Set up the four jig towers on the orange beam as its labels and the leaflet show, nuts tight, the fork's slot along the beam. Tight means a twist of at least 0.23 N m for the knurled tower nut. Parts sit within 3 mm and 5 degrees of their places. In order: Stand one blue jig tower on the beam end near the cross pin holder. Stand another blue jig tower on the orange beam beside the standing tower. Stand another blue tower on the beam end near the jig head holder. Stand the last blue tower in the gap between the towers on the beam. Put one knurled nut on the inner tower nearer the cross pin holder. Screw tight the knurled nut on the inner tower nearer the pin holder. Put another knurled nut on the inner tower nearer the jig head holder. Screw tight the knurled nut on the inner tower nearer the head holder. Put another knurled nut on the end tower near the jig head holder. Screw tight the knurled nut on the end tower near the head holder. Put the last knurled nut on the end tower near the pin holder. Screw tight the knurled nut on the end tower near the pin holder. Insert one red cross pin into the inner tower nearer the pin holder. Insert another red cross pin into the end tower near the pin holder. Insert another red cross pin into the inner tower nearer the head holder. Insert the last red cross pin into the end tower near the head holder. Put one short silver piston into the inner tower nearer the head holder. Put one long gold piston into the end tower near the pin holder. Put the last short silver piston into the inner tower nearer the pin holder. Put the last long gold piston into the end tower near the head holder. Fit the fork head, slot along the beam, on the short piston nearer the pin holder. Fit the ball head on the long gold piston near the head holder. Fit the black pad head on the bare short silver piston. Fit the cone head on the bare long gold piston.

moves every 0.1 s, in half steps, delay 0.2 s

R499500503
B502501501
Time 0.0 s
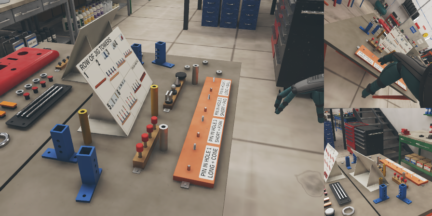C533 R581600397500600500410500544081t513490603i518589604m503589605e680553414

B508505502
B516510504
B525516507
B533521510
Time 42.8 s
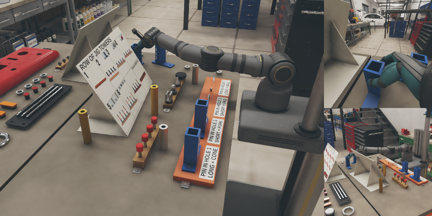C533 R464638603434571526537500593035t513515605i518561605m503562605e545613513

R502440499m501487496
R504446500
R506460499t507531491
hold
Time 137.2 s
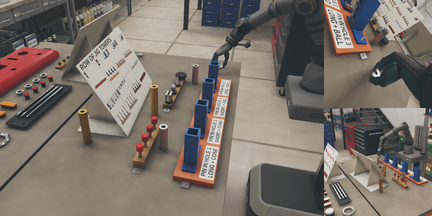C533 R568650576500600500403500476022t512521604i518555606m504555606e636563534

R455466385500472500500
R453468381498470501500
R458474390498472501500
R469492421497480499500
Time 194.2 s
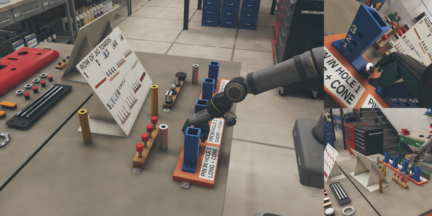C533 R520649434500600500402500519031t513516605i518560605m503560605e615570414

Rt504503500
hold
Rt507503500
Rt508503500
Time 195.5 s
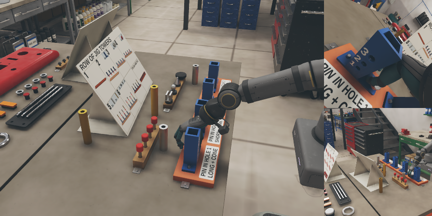C533 R519650425500600500402500519031t520519604i518562605m503562605e619572407

R516500539
R512502556t497498500m499492498
R519502559m499489498
R518502554m499486498
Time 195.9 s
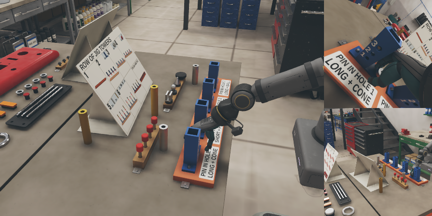C533 R526649426499600500402499519039t514517605i518563605m505572607e622568411

R477500539i498490499m500489498
R433500524i498487499m500499500e441536498
R429500502i499490499m500503500e446540488
R463502485i500498500m500504501e475528482
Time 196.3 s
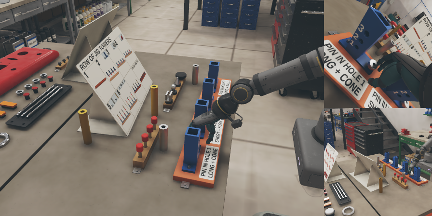C533 R526649434499600500402499519033t513516604i518565605m503558604e618568414

R490500467i500502500
R495500456
R484500454t506503500m500501500
R484500458t510506501
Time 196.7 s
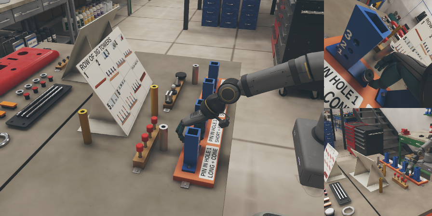C533 R519650432500600500402500519036t506513604i517561605m503562605e615572411

R521500464t511512501
R564500474t507513500
R569498494t501504500
R542498517t498499500
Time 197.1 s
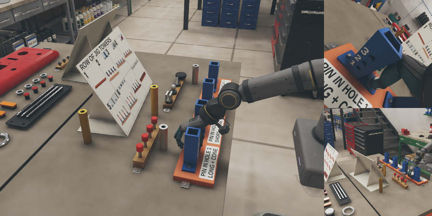C533 R519650425500600500402500519034t515516605i517562605m503563605e619572408

R516502539
R512502556t498498500m499492499
R520502558m499489499
R518502554t499499500m499486498
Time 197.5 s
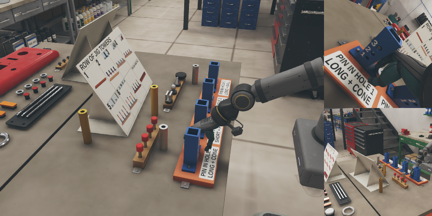C533 R526649426499600500402499519038t514517605i518563605m505572606e622568411

R476500538i499490500m500489498e470510508
R432500522i499487500m500498499e439538494
R429500502i500490500m500503501e445540486
R461502486i500498500m500504501e475526485
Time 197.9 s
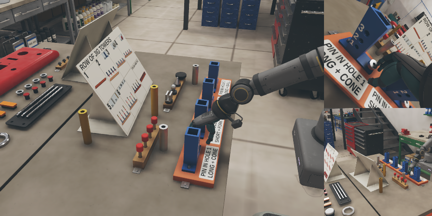C533 R526649434499600500402499520033t513516605i518565605m504558605e618568414

R491500468i500502500e500514481
R495500456t502504500e506514475
R487500454t506504500m500501500e501520474
R484500458t510507500
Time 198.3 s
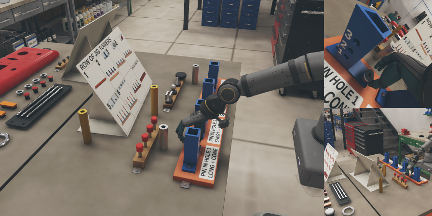C533 R519650432500600501402500519037t506512604i517561605m503562605e615572411

R521500464t512512500
R562500475t508513499
R568498493t501504500
R543498514t498499500
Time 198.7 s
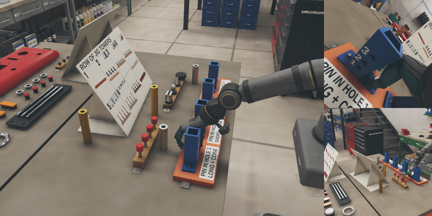C533 R520650425500600500402500519034t515516605i517562605m503563605e619572408

R516500539t496497500
R512502556m499492498
R519502559m498489498
R518502554m499486497
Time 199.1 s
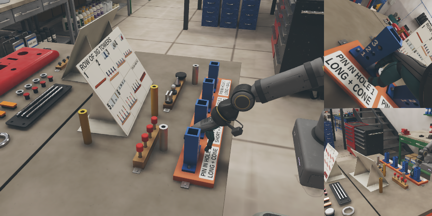C533 R526650426499600500402499519038t514517604i518563605m505572607e622568411

R477500539i498490499m500489498
R432500522i499487499m500498500e440536496
R431500501i500490499m500503501e447540485
R462502487i500499500e475526485
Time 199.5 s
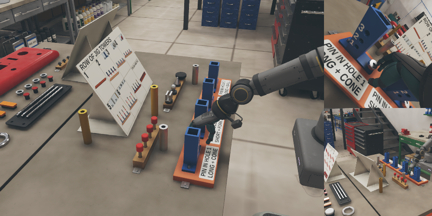C533 R526650434500600500402500519033t513516604i517564605m503558604e618568414

R494500485i500502500e498508489
Rt503503500m500502500e503502494
hold
Rt507503500
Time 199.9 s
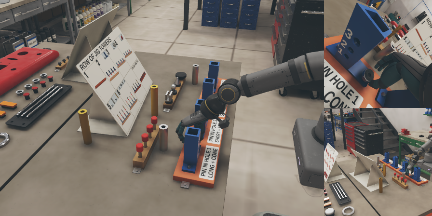C533 R519650433500600500402500519035t508514604i517561605m503562605e615571412

Rt508503501
Rt509504501
R497500488
R494500471t510505500
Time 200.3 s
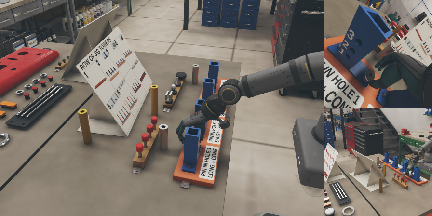C533 R520650432500600500402500519036t508514604i517562605m503563605e615571412

R487502459t511505500
R479502457
R498500462t513512499
R545500471t506513498
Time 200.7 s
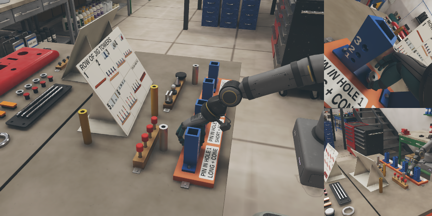C533 R519650427500600500402500519041t515509605i517562605m503563605e615573410

R571498483t498503499
R558498503t494498500
R525500527t493496501
R511502547m500494500
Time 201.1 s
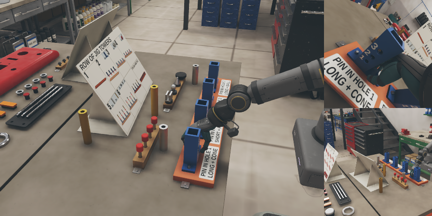C533 R526650423499600500402499519033t517520604i517562605m504568606e622570408

R516502558m499491499
R525502557t499499500m499487499e501480530
R501502548i499494500m499487498e488496519
R451500531i498488500e451526503
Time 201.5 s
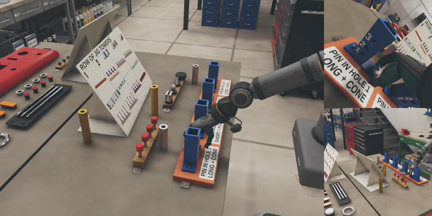C533 R527650430499600500402499519040t513516605i519572605m504565606e622566413

R425500512i499488500m500501500e439540492
R445502493i500495500m500504501e460532487
R479502476i501500500e490518483
R495498461i501503500m500502500e506514478
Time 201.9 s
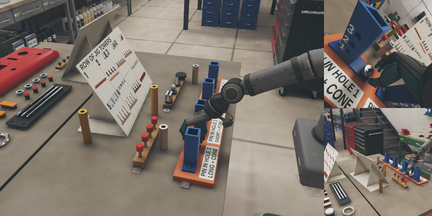C533 R520650434500600500402500520033t512515605i517560605m503561605e615571413

R490500455t504503500e504518475
R479500457t508504500e495522475
R498500462t511509500e508510479
R546500468t510513500e545484485
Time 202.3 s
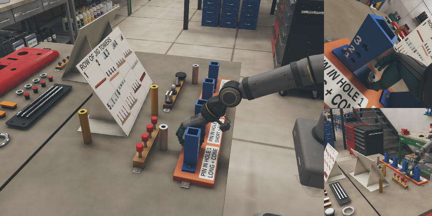C533 R519650428500600500402500519044t507506604i518563605m503562605e615573410

R573500482t505512499e562468496
R567498502t499502500e551468507
R538500524t497498500e522476517
R522502545m499493499e505478527
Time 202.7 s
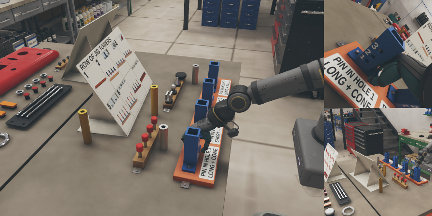C533 R526650423499600500402499519034t516520604i518563605m504569606e622570408

R517502560m498488498e496478533
R515502568m497483498e491482536
R489502564m498479497e472498523
R444500551i495490499m498478496e442528504
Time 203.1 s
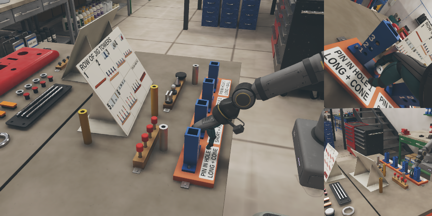C533 R527650428499600500402499517044t513517604i523571606m505575607e623566413

R428500515i496485499m499494499e439542487
R446502488i498495499m500504501e461536481
R479502473i499500500m500507502e491520480
R495498461e506514475
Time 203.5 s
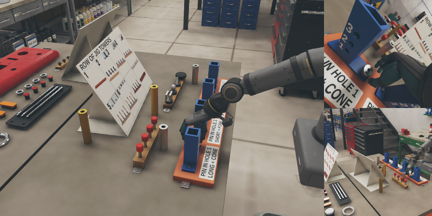C533 R520650434500600500402500519031t512515604i518560605m503557604e615570414

R491500454e503518473
R480500454t508503501e496522474
R501500455t514504501i500501500e511510479
R548500455t520507502e547486481
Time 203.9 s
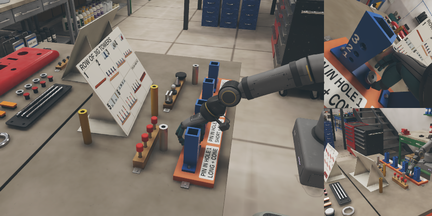C533 R518650429500600501402500519039t497511602i517562605m503562605e615573410

R573498462t525510502e566470489
R566500494t516510500e554470501
R540500525t501502500e525476515
R524502549t495498500e506478526
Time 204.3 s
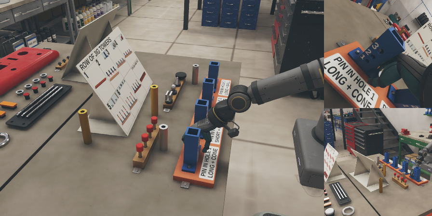C533 R526650423499600500402499519035t518518604i517562605m504569607e622569408

R516502563m499488498e496480533
R512502572m497483497e489482537
R501502572m496478496e481492527
R485500569m495475495e471506515
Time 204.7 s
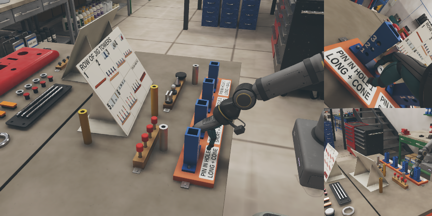C533 R528650426499600499401499516041t513517604i521563605m508578607e623566414

R477500563i492499500m497472494e470514501
R483502545i489491499e477516493
Ri497496500m500502501
Ri500499500m500509503
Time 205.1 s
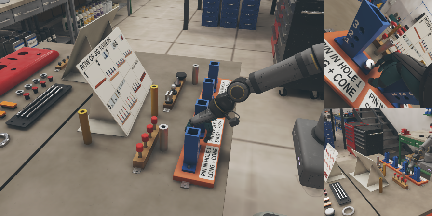C533 R526650436500600500402500519029t513516604i517563605m503552601e619566417

Rm500510503
R499498503i501500500m500506502
Rt500497500i501503500m500505501
Rt500493500i501507500m500508500
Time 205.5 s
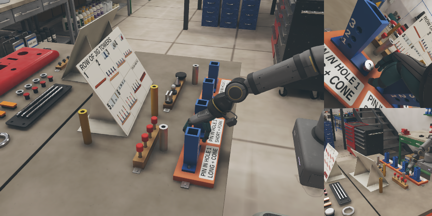C533 R525650435500600500402500520033t513516604i517562605m503562605e619567415

R498492501m500506500
R495476503500498500500m500504500
R484458505
R463434508500494500500
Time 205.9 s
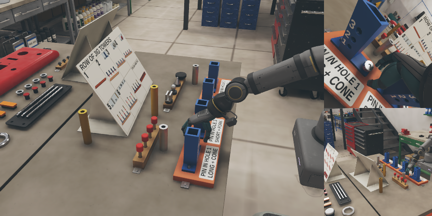C533 R525649435500600500402500519046t513510604i518569605m503568605e619567415

R439418511500492500500
R416412515500490500500
R401422517500488500500
R387446518498486501500
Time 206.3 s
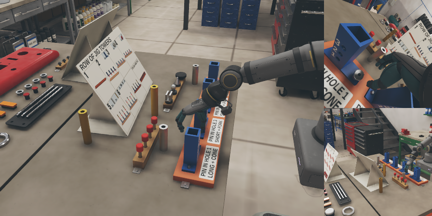C533 R516637436500600501401500515047t513509604i518569605m503569605e616568417

R377476519498484501500e395572539
R378504521498484501500e392588550
R388522520498486501500
R419534516498488501500
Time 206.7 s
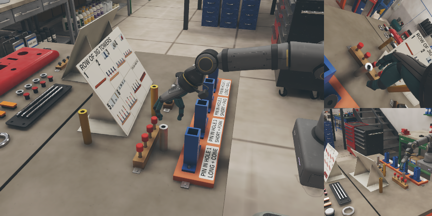C533 R497631439501600501400500507047t513509604i518569605m503569605e600578422

R448536510
R474528506
hold
R497504502
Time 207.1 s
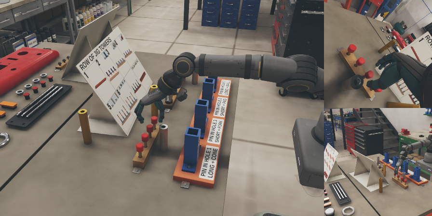C533 R486636441501600500400501502047t513509604i518569605m503569605e590589430

hold
hold
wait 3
R500498500
hold
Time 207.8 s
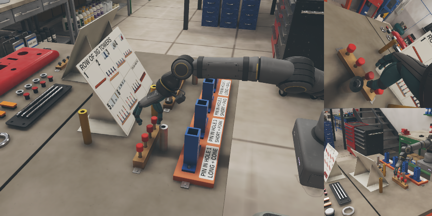C533 R486637441500600500400500502047t513509604i518569605m503569605e589590430

hold
R501498502
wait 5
R502516503t500506500i500494500m500495500
R503532505t500512500i500489500m500489500
R503536505t500512500i500488500m500488500
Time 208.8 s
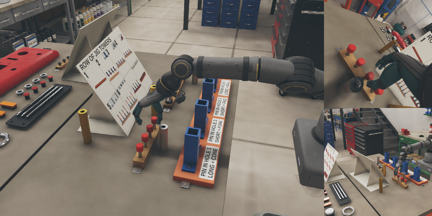C533 R486637441500600500400500502047t513510604i518569605m503569605e589590430

R502528503t500511500i500488500m500488500
R501516502t500510500i500495500m500495500
Rt500503500i500495500m500495500
Rt500499500i500499500m500499500
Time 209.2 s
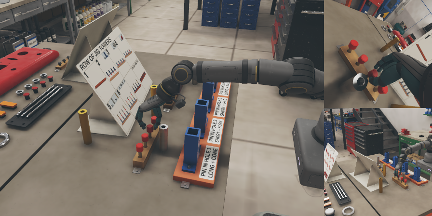C533 R486642442500600500400500502021t513522604i518555605m503555605e589590429

Rt500505498i499493498m500497499
Rt501514495i499490496m500496498
R501498502t502519493i499488495m500494497
R501486502i500489496
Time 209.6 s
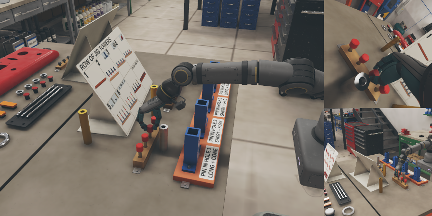C533 R486642441500600500400500502017t513524604i518553605m503553605e589590429

R501472502t502518494i500487496m501494498
R501448502
R504430502499502503500
R514422501494508513500
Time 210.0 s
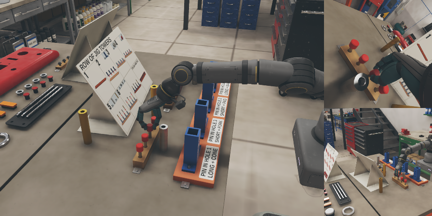C533 R486640441500600500400500502015t513525604i519553605m503552605e590590430

R528424500488516523500
R540432497484524532500e577416457
R547436498481526535500e586418461
R554444496482528536500e591422469
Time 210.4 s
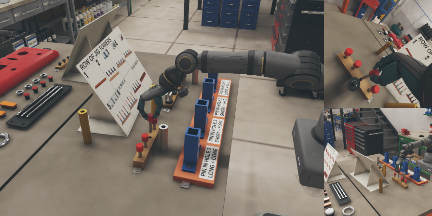C533 R488628441492600496401492507015t513525604i519552605m504552605e597580426

R556450497482528536500
R564464495482528536500
R570476496479528536500
R575490497480528533500
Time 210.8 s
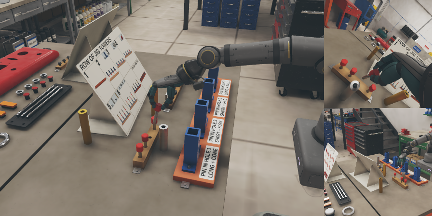C533 R496619440470595489407473524015t513525604i519552605m504552605e612567423

R579498495480530533500
R582498493483530534500
R580494490483528538500t504518494
R579492488483526538500
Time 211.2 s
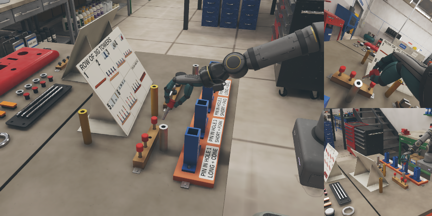C533 R508617439450585485419460543015t512525604i519552605m504552605e626556435

R578496486481526539500
R577498489480528537500
R577500489480528537500
R577500492482528536500
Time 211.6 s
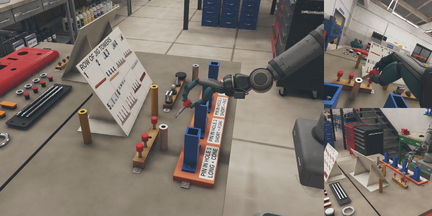C533 R520615436430571487437449559015t514525604i519552605m504552605e635553441

R576500490482528536500
R576500490482530536500
R571502490481528535500
R550502494486520524500
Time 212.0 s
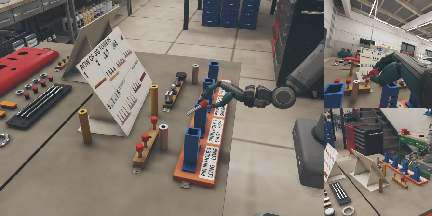C533 R533614434416553493459445573015t514525604i519552605m504552605e638553441

hold
hold
hold
R499500503500502500500
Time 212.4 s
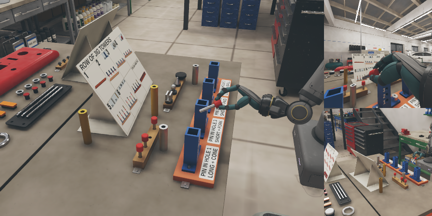C533 R541614433409541498474446580015t514525604i519552605m504552605e637553439

R499500503
hold
hold
hold
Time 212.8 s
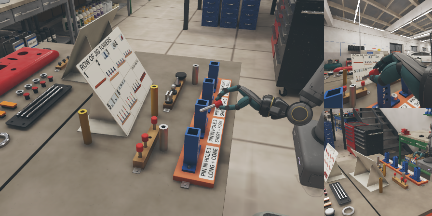C533 R541614433409541499475446580015t514525604i519552605m504552605e637553439

hold
R497500502
hold
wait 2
R499500503
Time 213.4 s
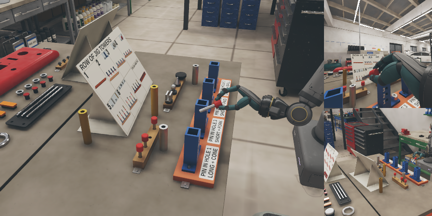C533 R540614433409541499475446580015t514525604i519552605m504552605e637553438

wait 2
B503497500
B510487500
B519475500
B525467500
B524468500
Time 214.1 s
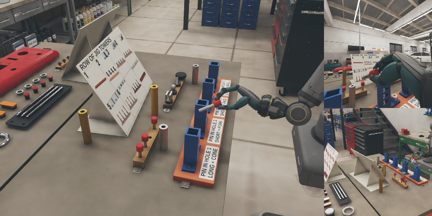C533 R539614436409541500475445580015t514525604i519552605m504552605e634553444

B517478499
hold
hold
hold
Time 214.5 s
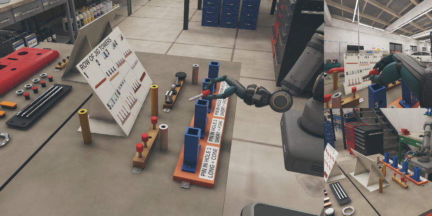C533 R533615451409541499475446580015t514525604i519552605m504552605e630553455

hold
hold
hold
hold
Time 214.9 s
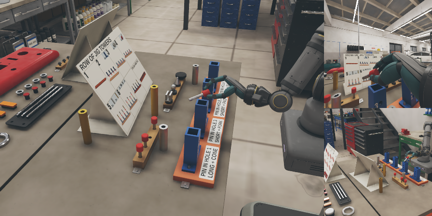C533 R534614450409541500475446580015t514525604i519552605m504552605e630553455

R520500498494508510500
R538500494488518523500
R557504490484524532500
R561508489482526536500
R561516489482526536500
